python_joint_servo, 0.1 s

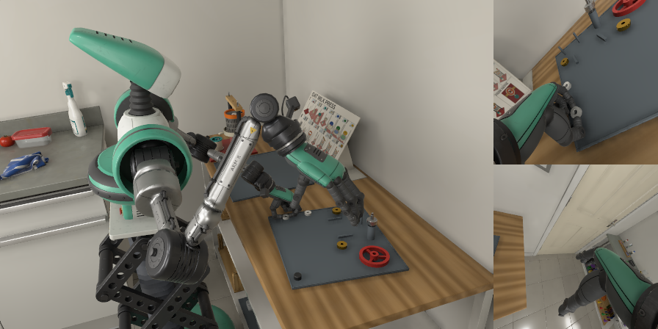R joints 2 73 56 110 58 -115 29, 334 -561 395, -1 0 -100, 77 -64 0, 96, tips 15 -12 123, 21 106 124, 4 106 125, -13 107 122, -28 104 102. L joints 46 23 -72 106 12 -82 67, 447 -22 1, 0 1 -100, -99 11 0, 10, tips 18 -28 106, 18 -63 107, 6 -43 71, -10 -40 63, -21 -39 57. Torso joints 267. Base. Camera 50 -1147 816, 21 87 -44, 96 -27 -8
right.servo_j([0.035, 1.277, 0.984, 1.914, 1.016, -2.009, 0.505])
right.gripper.move(0.096)
right.move_thumb(0.015, -0.012, 0.123)
right.move_index(0.021, 0.106, 0.124)
right.move_middle(0.004, 0.106, 0.125)
right.move_ring(-0.013, 0.107, 0.122)
right.move_little(-0.028, 0.104, 0.102)
left.servo_j([0.811, 0.405, -1.258, 1.849, 0.210, -1.425, 1.166])
left.gripper.move(0.010)
left.move_thumb(0.018, -0.028, 0.106)
left.move_index(0.018, -0.063, 0.107)
left.move_middle(0.006, -0.043, 0.071)
left.move_ring(-0.010, -0.040, 0.063)
left.move_little(-0.021, -0.039, 0.057)
torso.move(0.267)
base.move(0.000, 0.000, 0.000)

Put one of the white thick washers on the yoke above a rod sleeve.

left.servo_j([0.813, 0.405, -1.257, 1.852, 0.211, -1.428, 1.165])
left.gripper.move(0.000)
left.move_thumb(0.018, -0.031, 0.105)
left.move_index(0.019, -0.057, 0.106)
left.move_middle(0.006, -0.043, 0.068)
left.move_ring(-0.010, -0.040, 0.061)
left.move_little(-0.020, -0.040, 0.055)
